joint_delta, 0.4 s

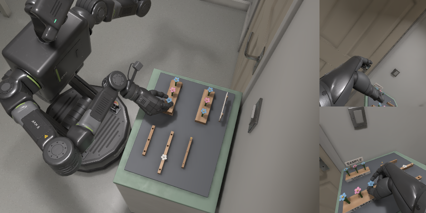R joints 111 19 -95 119 -139 79 -31, 499 83 91, 34 64 -68, 91 -42 6, 9, tips 15 30 124, 15 63 125, 6 44 71, -10 40 64, -21 40 58. L joints 19 49 79 138 93 -89 84, 285 396 291, 69 -72 -9, -72 -67 -21, 96, tips 15 12 123, 21 -106 124, 4 -106 125, -13 -107 122, -28 -104 102. Torso joints 196. Base. Camera 745 -391 1240, -21 35 -92, 85 53 1

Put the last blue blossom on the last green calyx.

R496500497501494500503498t500501500i500499500m500500500r500500500l500500500 B500500500
